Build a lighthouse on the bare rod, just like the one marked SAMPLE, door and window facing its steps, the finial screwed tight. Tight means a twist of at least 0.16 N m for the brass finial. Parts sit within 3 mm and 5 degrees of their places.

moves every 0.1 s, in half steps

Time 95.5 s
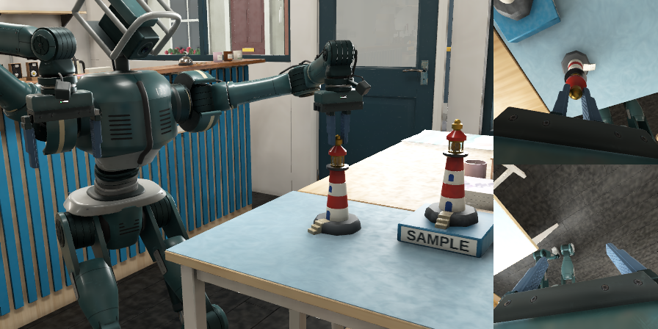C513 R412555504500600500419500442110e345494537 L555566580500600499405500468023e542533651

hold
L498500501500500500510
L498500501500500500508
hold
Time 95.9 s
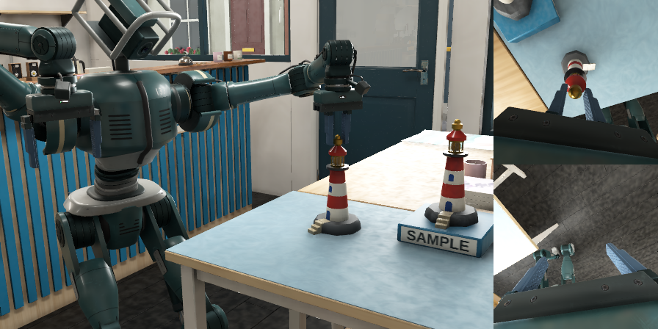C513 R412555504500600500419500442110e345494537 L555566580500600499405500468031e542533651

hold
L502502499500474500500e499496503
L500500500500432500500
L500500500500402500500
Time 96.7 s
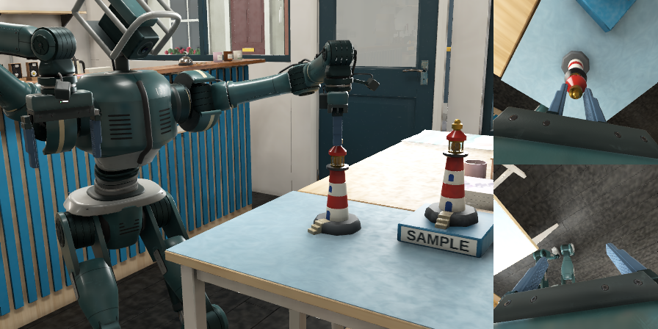C513 R412555504500600500419500442110e345494537 L555566580500600499492499400031e542532651

L500500500500394500500
L500500500500392500500
L500500500500392500500
L500500500500394500500e498492501
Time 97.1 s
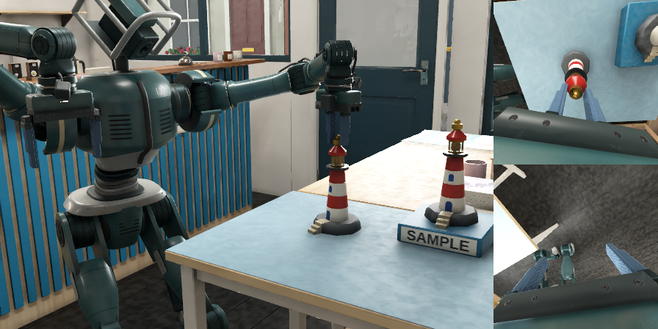C513 R412555504500600500419500442110e345494537 L555566580500600499567499426031e542532651

L500500500500394500500
L500498500500394500500
L500500500501392502500
L500500500500392500500e499496503
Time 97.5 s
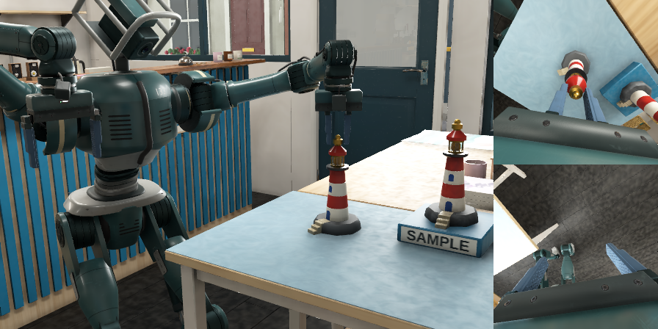C513 R412555504500600500419500442110e345494537 L555566580500600500600500499031e542531651

L500500500500392500500
L500500500500394500500e498492501
L500502500500394500500
L500500500500394500500
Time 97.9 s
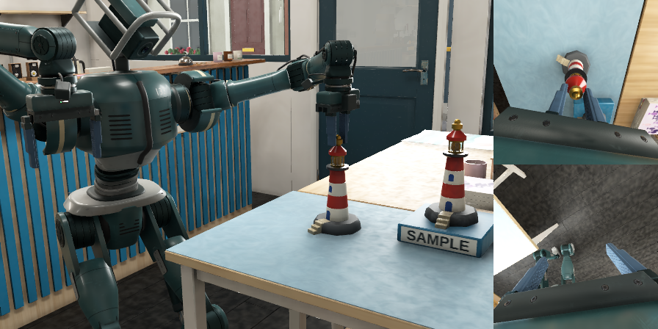C513 R412555504500600500419500442110e345494537 L555566580501600500569500572031e541529652

L500500500500392500500
L500500500500392500500e498492501
L500500500500394500500
L500498500498394501500
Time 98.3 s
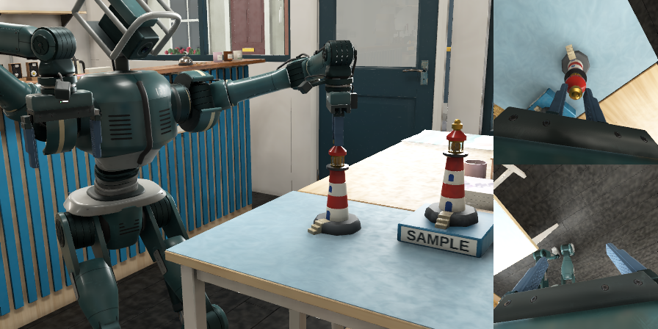C513 R412555504500600500419500442110e345494537 L555566580500600500505500600031e541528652

L500500500498392501500e499494503
L500500500500392500500
L500500500502394499500
L500500500500418500500
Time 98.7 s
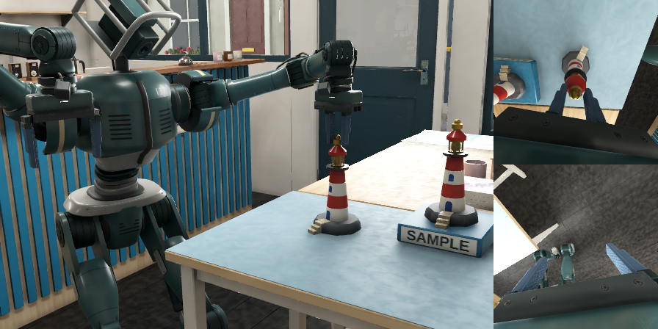C513 R412555504500600500419500442110e345494537 L555566580500600500425500566031e541527652

L500500500500460500500
hold
hold
hold
L501500502500502500469
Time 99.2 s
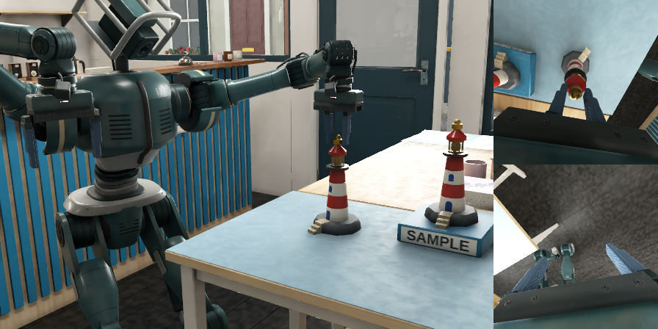C513 R412555504500600500419500442110e345494537 L555566580500600500419500558031e541528652

hold
L500500500
hold
L500500500500524500500e498494501
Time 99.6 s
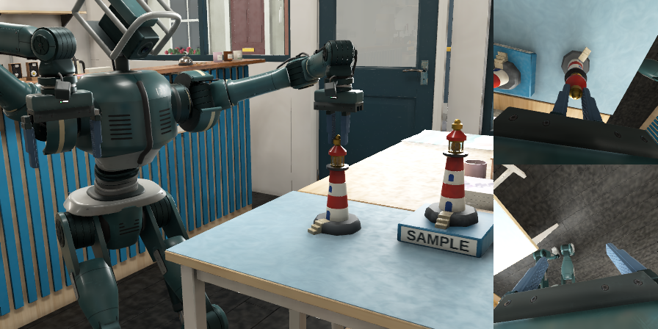C513 R412555504500600500419500442110e345494537 L555566580500600500421500561023e541528652

L500500500500568500500
L500500500500598500500
L498500501500606500500
L498500501500606500500e501502502
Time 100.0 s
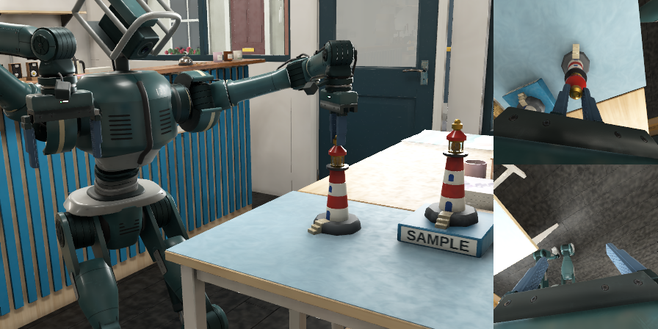C513 R412555504500600500419500442110e345494537 L555566580500600500481500598023e541528652

L498500501500606500500
L498500501500606500500
L498500501500608500500
L498500501500608500500e500500500
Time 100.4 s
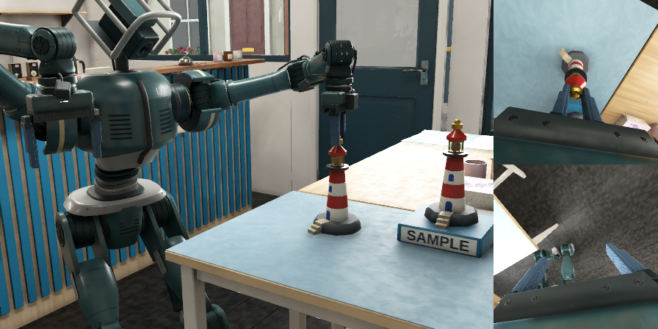C513 R412555504500600500419500442110e345494537 L555566580501600499558500581023e541529652

L498500501500608500500
L498500501500608500500
L501500502500606500500
L501500502500606500500e500500500
